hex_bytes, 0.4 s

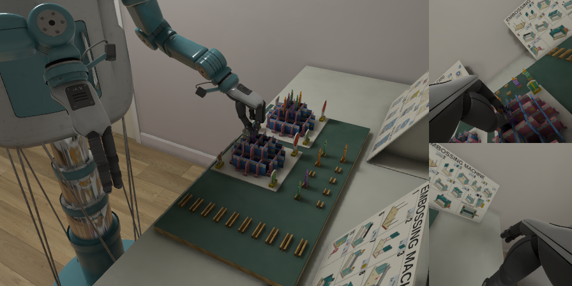R -195 381 504, 0 100 0, 48 0 -88, 96, tips 15 -12 123, 21 106 124, 4 106 125. L 98 585 914, 16 97 -15, -89 21 40, 0, tips 14 -40 123, 17 -51 125, 6 -45 63. Base. Camera 710, -1 56 83, 100 3 0

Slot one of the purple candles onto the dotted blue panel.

8008008008008008000008008008008008008008008008008127E8797812804808FFF8098548287E579A836800800800800800800
